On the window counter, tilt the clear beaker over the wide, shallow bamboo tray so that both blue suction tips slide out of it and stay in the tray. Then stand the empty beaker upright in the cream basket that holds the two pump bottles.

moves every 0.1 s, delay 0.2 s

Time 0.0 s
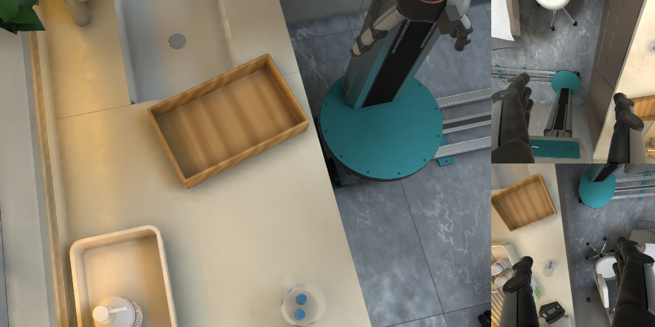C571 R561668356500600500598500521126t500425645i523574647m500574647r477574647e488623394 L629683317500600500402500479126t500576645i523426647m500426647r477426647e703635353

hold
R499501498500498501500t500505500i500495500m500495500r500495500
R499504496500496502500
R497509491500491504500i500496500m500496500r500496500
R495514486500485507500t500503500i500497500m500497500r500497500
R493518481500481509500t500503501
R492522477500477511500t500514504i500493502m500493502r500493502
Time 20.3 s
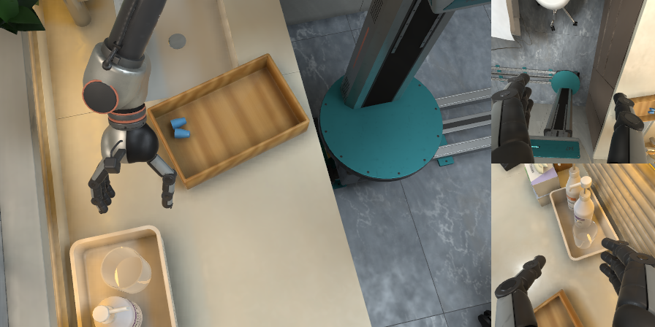C571 R455721312498576435400502505088t500446645i523552647m500552647r477551646e499614384 L629683317500600500402500479126t500576645i523426647m500426647r477426647e703635353

hold
R500500500500500500500
hold
hold
hold
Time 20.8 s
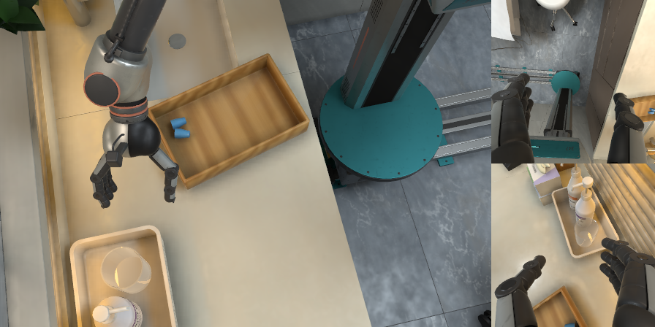C571 R455720313499576435400502505088t500446645i523552647m500552647r477551646e499613384 L629683317500600500402500479126t500576645i523426647m500426647r477426647e703635353

hold
hold
hold
hold
hold
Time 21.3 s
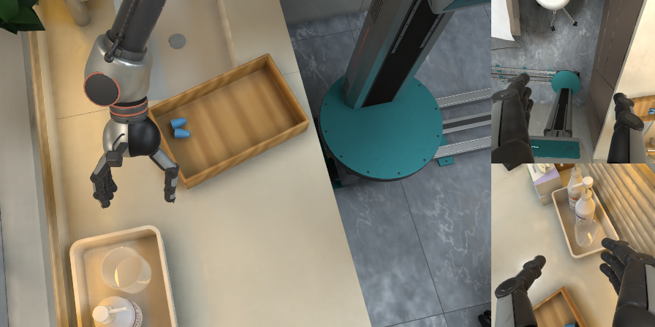C571 R455720312499576435400502505088t500446645i523552647m500552647r477551646e499613384 L629683317500600500402500479126t500576645i523426647m500426647r477426647e703635353

done
